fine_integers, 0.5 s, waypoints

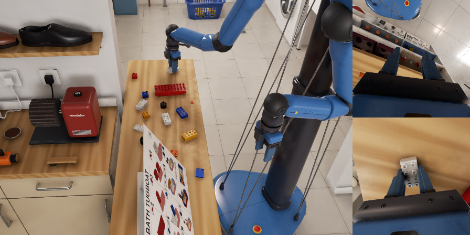R 299 -615 20, 0 0 -100, -14 99 0, 31. L 235 216 157, 0 0 -100, 0 100 0, 49. Base. Camera 791 863 1034, -24 -71 -67, -94 33 0
29871,-61534,1956,2125,-31328,22,3091,23533,21582,15709,10,-31408,-31,4943,0,0,0

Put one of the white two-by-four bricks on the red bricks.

29935,-61571,2866,2122,-31329,22,0,23522,21576,15708,10,-31407,-33,4943,-2,-8,0
